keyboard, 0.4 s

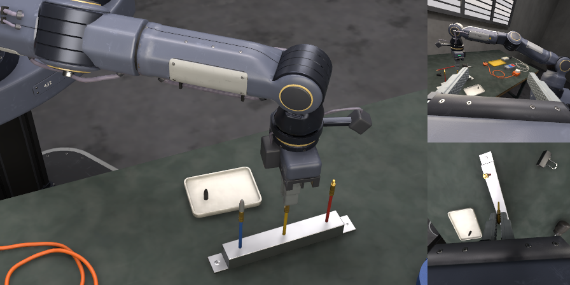R 111 815 684, 0 100 0, 16 0 -99, 7. L 72 586 1115, -45 7 -89, -89 -14 44, 110. Camera 944, 0 72 70, 100 0 0

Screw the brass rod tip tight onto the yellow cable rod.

R> e48 x7
